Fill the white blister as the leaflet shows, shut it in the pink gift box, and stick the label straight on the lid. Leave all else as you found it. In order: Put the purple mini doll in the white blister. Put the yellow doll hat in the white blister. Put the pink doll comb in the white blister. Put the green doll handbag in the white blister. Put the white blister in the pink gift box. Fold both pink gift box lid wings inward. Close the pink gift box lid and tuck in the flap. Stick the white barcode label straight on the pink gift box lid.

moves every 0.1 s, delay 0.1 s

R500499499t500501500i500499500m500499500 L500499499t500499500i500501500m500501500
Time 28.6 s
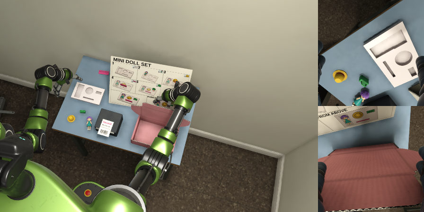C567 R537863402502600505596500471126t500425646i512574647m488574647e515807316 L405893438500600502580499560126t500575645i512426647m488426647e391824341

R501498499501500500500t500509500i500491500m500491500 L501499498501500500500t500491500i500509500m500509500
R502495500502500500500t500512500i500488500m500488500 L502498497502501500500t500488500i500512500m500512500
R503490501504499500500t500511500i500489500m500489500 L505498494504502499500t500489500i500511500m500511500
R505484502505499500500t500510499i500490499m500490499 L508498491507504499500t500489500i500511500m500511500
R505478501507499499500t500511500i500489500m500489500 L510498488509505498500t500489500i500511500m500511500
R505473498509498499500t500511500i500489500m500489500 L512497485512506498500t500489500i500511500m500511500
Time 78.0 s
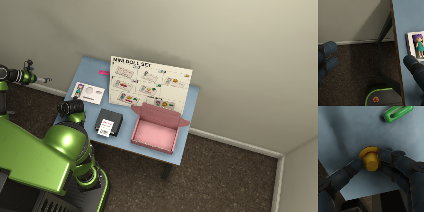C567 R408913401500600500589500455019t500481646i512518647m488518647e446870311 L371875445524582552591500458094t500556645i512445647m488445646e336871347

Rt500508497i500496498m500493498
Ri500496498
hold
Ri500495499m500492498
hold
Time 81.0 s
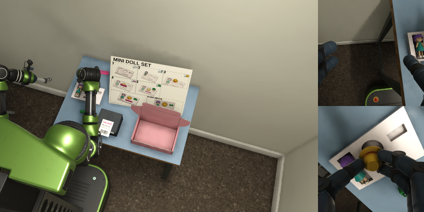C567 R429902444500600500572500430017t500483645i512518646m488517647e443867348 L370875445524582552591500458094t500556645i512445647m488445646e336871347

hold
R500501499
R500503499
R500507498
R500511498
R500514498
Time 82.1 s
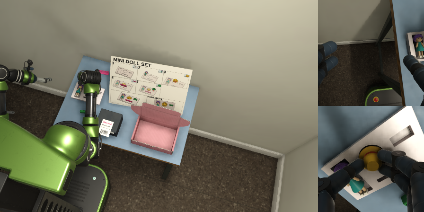C567 R429909444500600500572500430017t500483645i512518646m488517647e443867346 L370875445524582552591500458094t500556645i512445647m488445646e336871347

R500503499
hold
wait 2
Rt500506498i500495498m500493498
Rt500502499i500498499m500498499
Rt500499500i500501500m500501500
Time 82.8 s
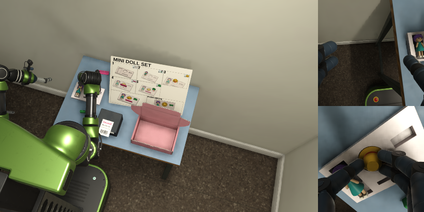C567 R429910444500600500572500430017t500483645i512518646m488517647e443867346 L370875445524582552591500458094t500556645i512445647m488445646e336871347

Rt500498500i500502500m500502500
Rt500497500i500504500m500503500
Rt500497500m500503500
Rm500503500
Rt500498500
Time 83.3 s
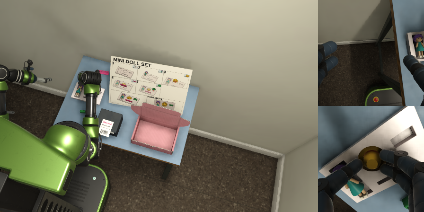C567 R429910444500600500572500430024t500479645i512521646m488520647e443867346 L370875445524582552591500458094t500556645i512445647m488445646e336871347

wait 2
R500499499
R500498499
R500497499
R500493499
R500489499
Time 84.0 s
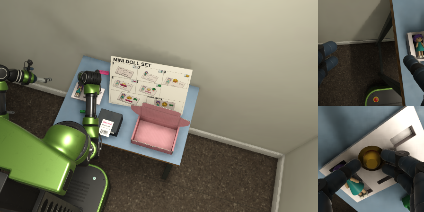C567 R429910443500600500572500430028t500477645i512522646m488522647e443867346 L370875445524582552591500458094t500556645i512445647m488445646e336871347

R500484499
R500481500500499499500t500496500i500504500m500504499
R501480502501496497500t500487500i500512500m500512499
R503482505501491495500t500480500i500520500m500520500
R506486510502484491500t500482500i500518500m500518500
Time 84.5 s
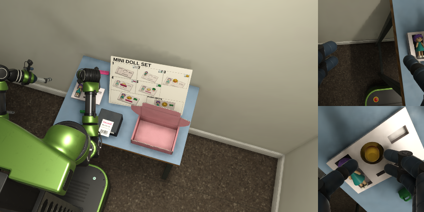C567 R429903444502600501573499432042t500470646i512529646m488529646e443867347 L371875445524582552591500458094t500556645i512445647m488445646e336871347

R508489515503477487500
R510492520503471484500
R510495521504467483500
R510496522504465483500
R509497521504464483500
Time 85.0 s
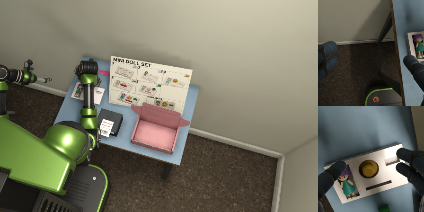C567 R433899452520597510592485464071t500455646i512543646m488544647e442864355 L370875445524582552591500458094t500556645i512445647m488445646e336871347

R509498520503463483500
R508499519503463484500
R507500518502462485500
R506500517502462485500
R505500515501462485500
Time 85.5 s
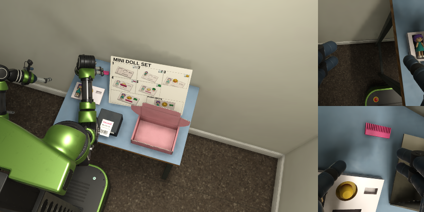C567 R436899461532590530591462515071t500455646i512543646m488544647e440861362 L370875445524582552591500458094t500556645i512445647m488445646e336871347

R504501514501461485500
R503501513500461486500
R503501512499462486500
R503501511498462487500
R503502509497462487500
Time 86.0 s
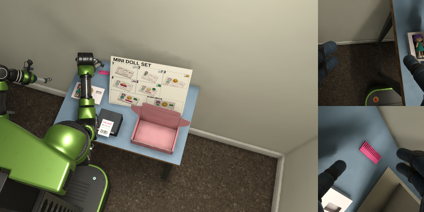C567 R438899468528583549559445560071t500455646i512544646m488544647e440859366 L370875445524582552591500458094t500556645i512445647m488445646e336871347

R502501508496462487500
R502500506495462487500
R502500506494462487500
R502501504493462487500
R502500504492461488500
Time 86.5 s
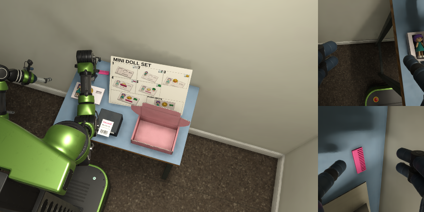C567 R438900472513582555506444582071t500455646i512544646m488544647e439857370 L370875445524582552591500458094t500556645i512445647m488445646e336871347

R503500503491461488500
R503499503490462488500
R504500502489463488500
R504499502488463489500
R504500501487463489500
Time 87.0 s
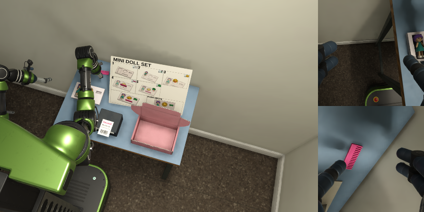C567 R439901474498588547450459576071t500455646i512544646m488544647e439854375 L370875445524582552591500458094t500556645i512445647m488445646e336871347

R505500501486464490500
R505501501484464490500
R506501502483465490500
R506501502482466490500
R506502502482469491500
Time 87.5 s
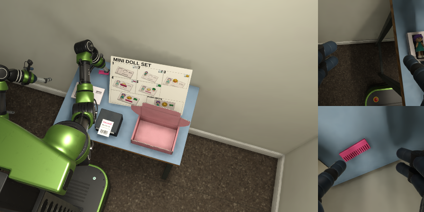C567 R441901474493596526414481548071t500455646i512544646m488544647e437848382 L370875445524582552591500458094t500556645i512445647m488445646e336871347

R506502502483473492500
R504501501487480494500
R503500500491486496500
hold
hold
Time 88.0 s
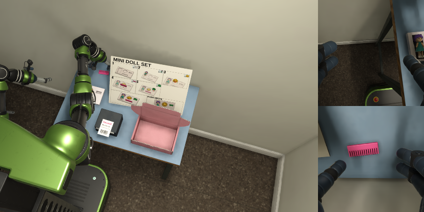C567 R443903475499600501401499514071t500455646i512544646m488544647e436839391 L370875445524582552591500458094t500556645i512445647m488445646e336871347

hold
hold
R502504498500499500500
R505508498
R508515497
R509520496
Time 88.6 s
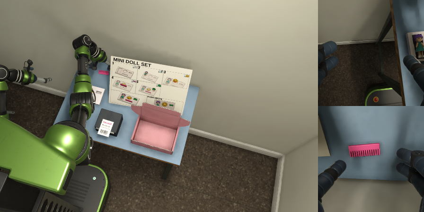C567 R444904475500600500401500512071t500455646i512544646m488544647e436839391 L370875445524582552591500458094t500556645i512445647m488445646e336871347

R508523497
R505521497
R503516498
R501511498
hold
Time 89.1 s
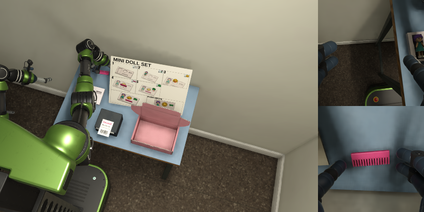C567 R447913474500600500401500512071t500455646i512544646m488544647e437838392 L370875445524582552591500458094t500556645i512445647m488445646e336871347

hold
hold
Rt500504500i500496500m500496500
Rt500505500i500495500m500495500
Rt500505500i500495500m500495500
Rt500505500i500495500m500495500
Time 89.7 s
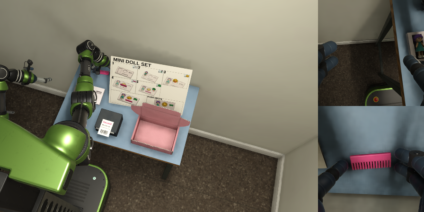C567 R447914474500600500401500512064t500459646i512540646m488540647e437838392 L370875445524582552591500458094t500556645i512445647m488445646e336871347

Rt500505500i500495500m500495500
Rt500505500i500495500m500495500
Rt500505500i500495500m500495500
Rt500505500i500495500m500495500
Rt500501500i500499500m500499500
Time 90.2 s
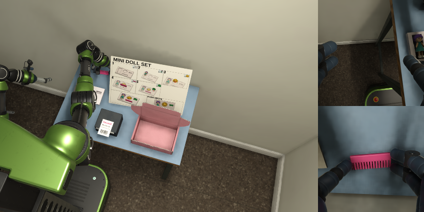C567 R447914474500600500401500512053t500465646i512534647m488535647e437838392 L370875445524582552591500458094t500556645i512445647m488445646e336871347

Rt500504499i500498500m500498500
Rt500505499i500497500m500497500
hold
Rt500506499i500495499m500495499
hold
Rt500505499i500495499m500495499
Rt500504500i500496500m500495500
Rm500496500
R501500499i500497500 L503500500501501499500t500491500i500509500m500509500
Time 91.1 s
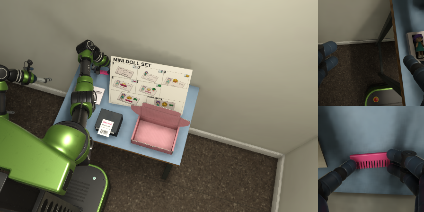C567 R447914474500600500401500512042t500471645i512530646m488530646e437838392 L370875445524582552591500458094t500556645i512445647m488445646e336871347

R501498499500500499500 L508501501502503497500t500487500i500512500m500513500
R501494499 L517503503504506494500t500488500i500512500m500513500
R500489499 L528505505506511490500t500488500i500512500m500513500
R498484498502501502500 L539507508508516486500t500488500i500512500m500512500
R494481496504504504500 L549509510510520482500t500488500i500512500m500512500
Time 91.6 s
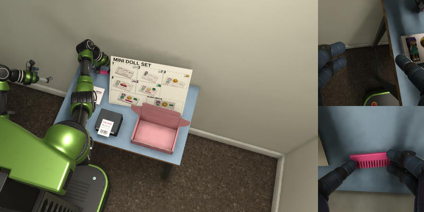C567 R447912474500600500401500512041t500471645i512530646m488529646e437838392 L376877446532578553588496452067t500542645i512458647m488459646e336871347

R489480493508509508500 L555510512511522480500t500488500i500512500m500512500
R483481490512513513500 L558511513512523479500t500488500i500512500m500512500
R478482484515517519500 L557510513512523479500t500489500i500512500m500512500
R474481479517519524500 L551509512511521481500t500497500i500502500m500502500
R472478474518519527500 L541507509508517484500t500494498i500505499m500504499
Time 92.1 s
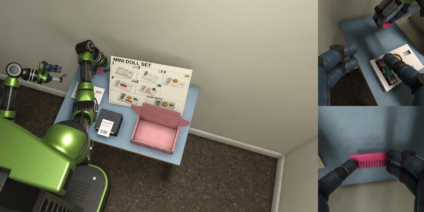C567 R441904472487598514404484524041t500471645i512530646m488529646e438848382 L399881452567556548565485426031t500524646i512476647m488476646e337871355

R471477471518518528500 L530505506506512489500t500499500i500501500m500501500
R472476470517517530500 L518503503504507493500t500496499i500504499m500504499
R473477470515516531500 Lt500495499i500505499m500504499
R475478473514516532500 L503500499t500500501i500501500m500500501
R479480477513515532500 Lt500498500i500502500m500501500
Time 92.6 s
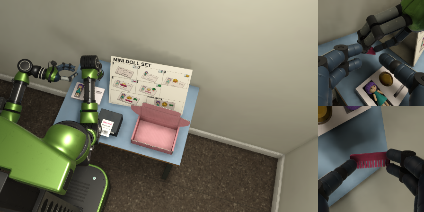C567 R429895461457579544429440538041t500471645i512530646m488529646e442863359 L412883456583540540549483414021t500519644i512480646m488481646e339870364

R483483482512516532500 Lt500501501i500499501m500499501
R488486488510517533500 Lt500501501m500501501
R493491494509518533500
R500495500508519533500
R506500504506520531500
